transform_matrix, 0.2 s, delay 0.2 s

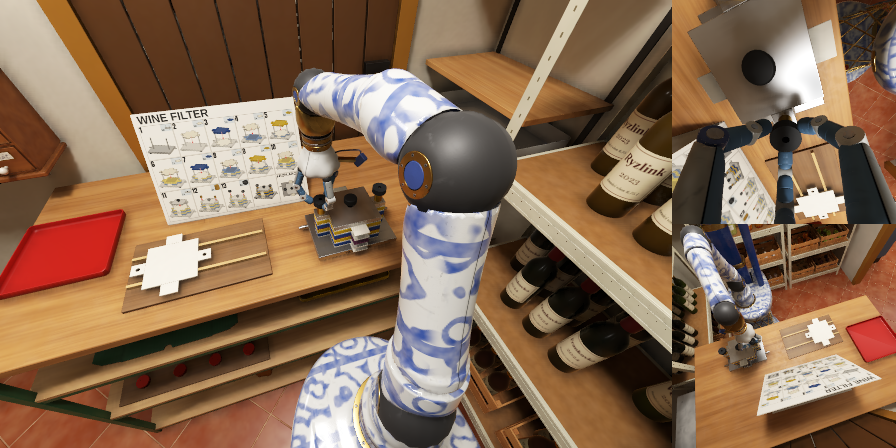R 497 31 144, 0 0 -100, -66 75 0, 34, tips 0 -24 144, 22 13 146, -21 14 145. Base. Camera 16 129 594, 65 -18 -74, -27 -96 0
matrix: -0.752 -0.659 -0.005 0.497 -0.659 0.752 -0.004 0.031 0.006 0.000 -1.000 0.144; gripper: 0.034; thumb: 0.000 -0.024 0.144; index: 0.022 0.013 0.146; middle: -0.021 0.014 0.145
base: 0.000 0.000 0.000

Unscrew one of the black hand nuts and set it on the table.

matrix: -0.971 0.240 -0.010 0.496 0.240 0.971 -0.006 0.032 0.008 -0.009 -1.000 0.144; gripper: 0.030; thumb: 0.000 -0.023 0.144; index: 0.018 0.013 0.144; middle: -0.021 0.013 0.145
